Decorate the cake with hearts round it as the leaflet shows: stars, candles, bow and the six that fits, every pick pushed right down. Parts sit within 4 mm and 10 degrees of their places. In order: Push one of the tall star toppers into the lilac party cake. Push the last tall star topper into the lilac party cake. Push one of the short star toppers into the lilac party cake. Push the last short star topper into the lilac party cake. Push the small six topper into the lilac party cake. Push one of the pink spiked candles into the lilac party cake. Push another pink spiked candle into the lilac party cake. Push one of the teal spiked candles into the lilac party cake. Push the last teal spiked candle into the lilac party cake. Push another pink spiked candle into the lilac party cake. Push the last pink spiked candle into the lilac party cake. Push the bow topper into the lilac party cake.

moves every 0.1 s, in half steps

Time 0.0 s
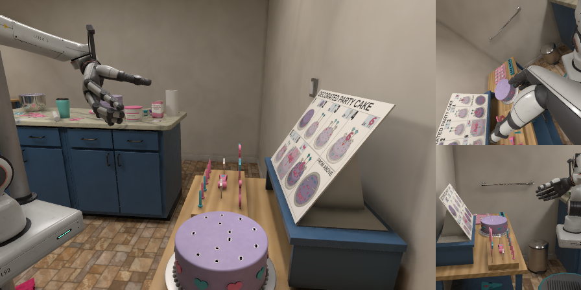C516 R437517434595530487476540411136t521485675i530648677m506649678r482650673l460647646e341477381

R500500498
R500494498
R500482498e500484500
R500468496e500466500
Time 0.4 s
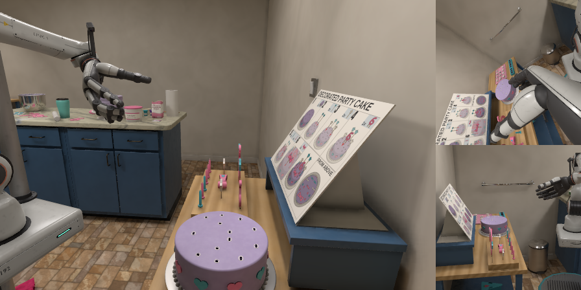C516 R437514434595530487476539411136t521485675i530648677m506649678r482650673l460647646e341476381

R500458496e500458500
R498448498e500460498
R498450498e500460498
R500458498e500460500
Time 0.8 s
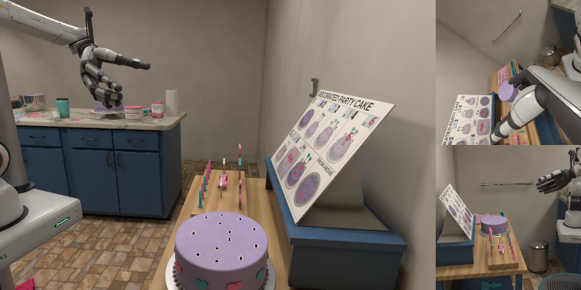C516 R436503434595530487476540411136t521484675i530648677m506649678r482650673l460647646e341466381

R502462498e500460500
R500458498e500460500
R500460496e500462500
R500462496e500460500
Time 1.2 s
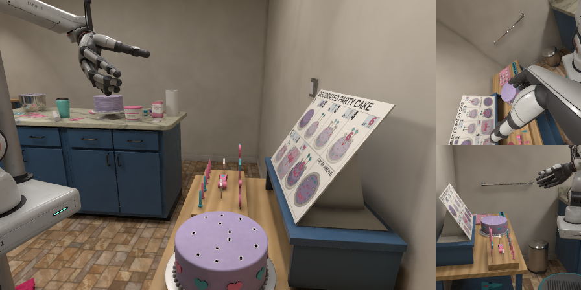C516 R437494434595530487476539411136t521484675i530648677m506649678r482650673l460647646e341458381

R500464498e500460500
R500468498e500460500
R500480498e500468502
hold
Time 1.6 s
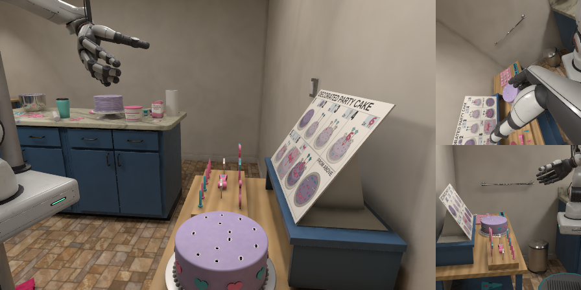C516 R437489434595530487475540411136t521484675i530648677m506649678r482650673l460647646e341449382

hold
hold
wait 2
Rm500499500
Ri498500500m500483501r500491501l500499501
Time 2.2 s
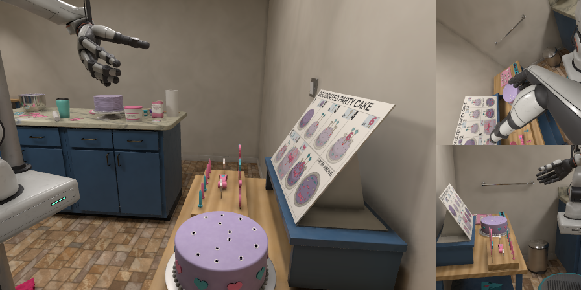C516 R437489434595530487476539411136t521485675i530648677m506648678r482649673l460647646e341449382

Ri495500500m500439481r500454496l502475509
Ri493500499m502420447r502415462l507431500
Ri494500499m503442437r503427433l510414462
Rm502478457r502465433l506444435
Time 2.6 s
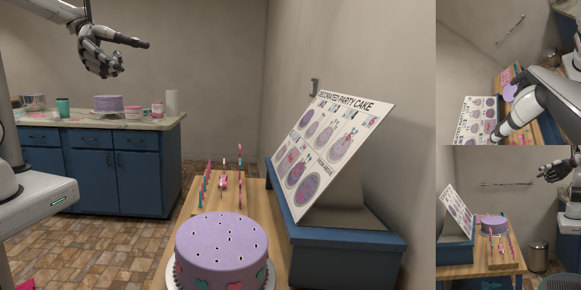C516 R437489434595530487476540411100t521484675i522648676m508563619r485559618l469559626e341449382

Rm501495483r501493463l502483445
Rm501499491r501499487l501500479
Rr501500497l501500497
Rr500500498l501500497
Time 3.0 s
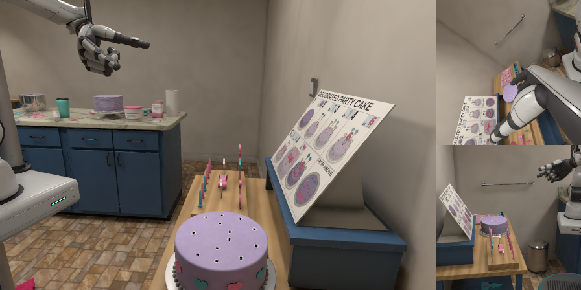C516 R437489434595530487476540411099t521484675i522648676m509561606r486557595l470554589e341449382

R504502498498498502500t500505501i500487502l500501496
R512508500492496508500t500511501i500482502r500500499
R524518501484494514500t500512501i500483501
R534526503479492521500t500513500i500487500
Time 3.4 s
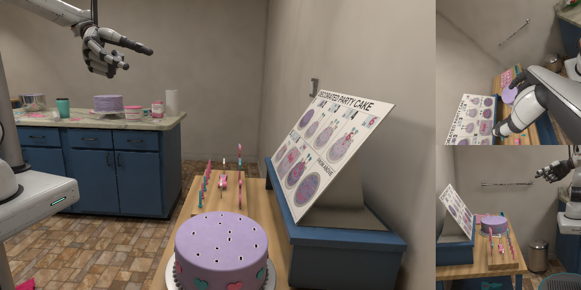C516 R440493435592536488476530408077t522497677i522628678m509561606r486557594l469555585e342449384

R538530505477490525500t500512500i500487500
R540530505475488525500t500512500i500487500
R542530505477488525500t500513500i500487493
R546530507477488527500t500512500i500488486
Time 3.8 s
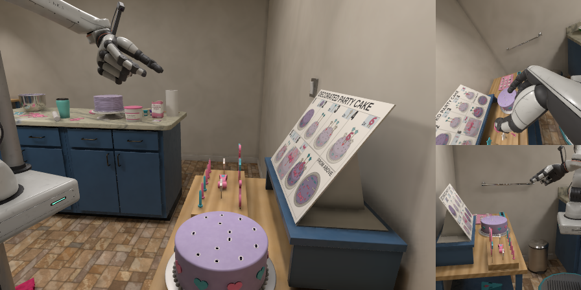C516 R448499436586550487480510403055t522511677i522612676m509561606r486557594l469555585e346448392

R546528507479486527500t500510499i502488480
R548528509481484527500t500509493i502490486
R548526509481484527500t500510485i502490494
R550526511481484529500t500508484i501490499
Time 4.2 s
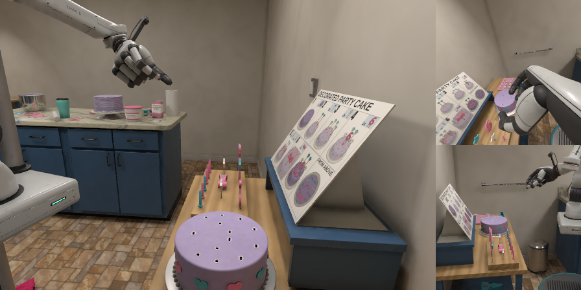C516 R460507439573567487492489401029t522527665i524595657m509561606r486557594l469555585e351448400

R552526511481484529500t501507486i501495500
R552526511483482526500t502510492i501495500
R552526511483482526500t502510496i500497500
R554526513483480526500t501508499
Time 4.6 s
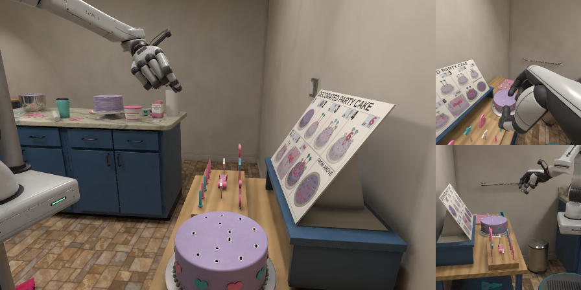C516 R471514442559580485508475404015t524539655i525589657m509561606r486557594l469555585e358449408

R554526513483480526500t501505500
R552524511485480524500
R550526513485478524500t500503500
R550526513485478524500t499499500
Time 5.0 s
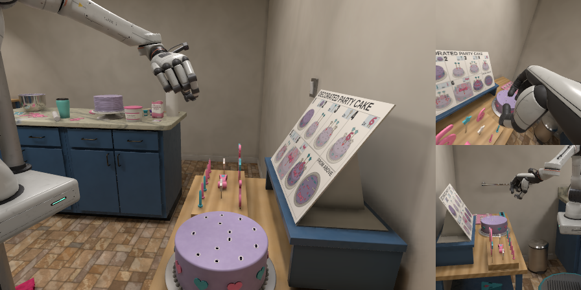C516 R482521444544588482529467410011t525543655i525589657m509561606r486557594l469555585e367452414

R550526513485478524500t500501499i501497499m500501498r500500499l501500498
R550528513487476522500t500502500i500499500m500501500r499500500l501500499
R548528513487476522500t500502499i500498499m499500500r500500499
R546528513485476522500t500502500i500501500m500500501r500500501
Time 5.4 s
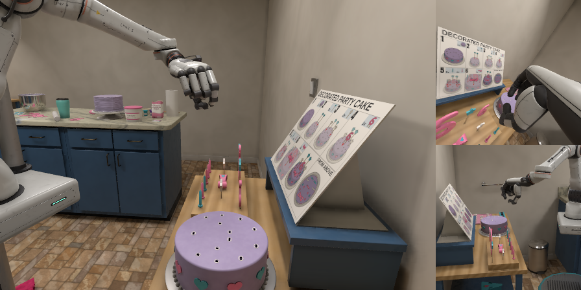C516 R493528447529593477550465421009t524544654i525587656m509562605r486557593l470555584e376456420

R548528513485474520500
R546530513485474520500
R542530513487474520500
R542532511485474520500
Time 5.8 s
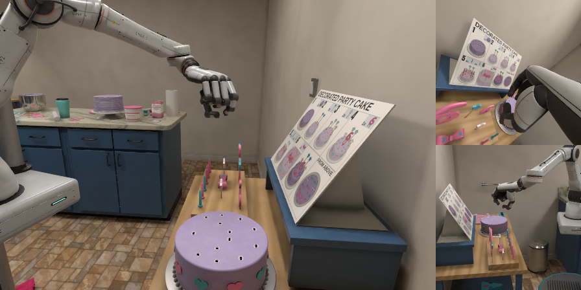C516 R503535450518594470571467437009t524545654i525588656m509562605r486557594l470555584e384461424

R540532509484474518500
R538534511486474518500
R536534511484474518500
R534536509484472518500
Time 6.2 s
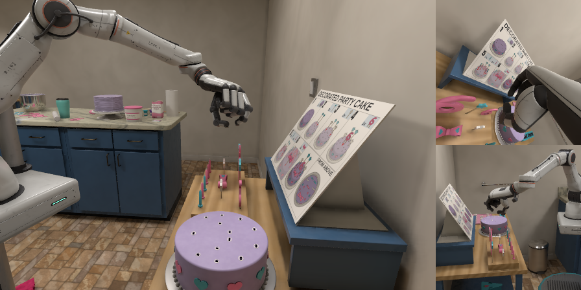C516 R512544451509591460586473457009t524545654i525588656m509562605r486557594l470555584e392467428

R530538507484472516500
R528538505484474516500
R524538505484474518500
R520542503484472518500
